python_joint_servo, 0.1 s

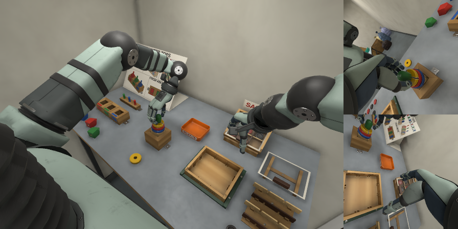R joints 134 36 55 120 42 1 -40, 481 -93 202, 0 -1 -100, 83 56 -1, 81, tips 13 -11 103, 20 89 104, 5 90 105, -8 34 56. L joints 116 -1 -9 61 -67 -94 -133, 483 214 141, -2 -1 -100, 97 -26 -2, 35, tips 13 -15 104, 18 -63 105, 3 -64 105, -10 -63 102. Torso joints 758. Base. Camera 81 -111 577, 65 42 -63, 54 -84 0
right.servo_j([2.339, 0.629, 0.953, 2.088, 0.725, 0.016, -0.703])
right.gripper.move(0.081)
right.move_thumb(0.013, -0.011, 0.103)
right.move_index(0.020, 0.089, 0.104)
right.move_middle(0.005, 0.090, 0.105)
right.move_ring(-0.008, 0.034, 0.056)
left.servo_j([2.026, -0.018, -0.165, 1.059, -1.175, -1.635, -2.320])
left.gripper.move(0.035)
left.move_thumb(0.013, -0.015, 0.104)
left.move_index(0.018, -0.063, 0.105)
left.move_middle(0.003, -0.064, 0.105)
left.move_ring(-0.010, -0.063, 0.102)
torso.move(0.758)
base.move(0.000, 0.000, 0.000)

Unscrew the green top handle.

right.move_thumb(0.013, -0.010, 0.103)
right.move_index(0.019, 0.089, 0.104)
left.servo_j([2.026, -0.017, -0.165, 1.060, -1.174, -1.634, -2.319])
left.gripper.move(0.028)
left.move_thumb(0.013, -0.020, 0.104)
left.move_index(0.018, -0.058, 0.105)
left.move_middle(0.004, -0.058, 0.105)
left.move_ring(-0.010, -0.058, 0.102)
